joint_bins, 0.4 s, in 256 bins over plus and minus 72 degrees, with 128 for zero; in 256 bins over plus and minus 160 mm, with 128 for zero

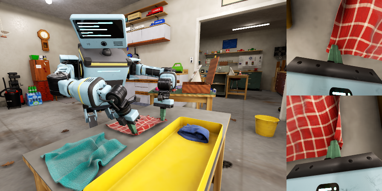R joints 111 18 -87 60 102 -71 -73, 622 -53 16, -10 41 -90, 94 34 5, 0. L joints 113 36 -91 90 83 -76 -15, 571 173 14, 4 -10 -99, -93 -36 0, 0. Torso joints 296. Base. Camera 1165 -348 302, -83 54 -18, 55 84 -2

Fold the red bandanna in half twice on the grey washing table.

128 129 130 124 129 126 123 0 128 128 128 128 128 128 128 0 128 128 128 128
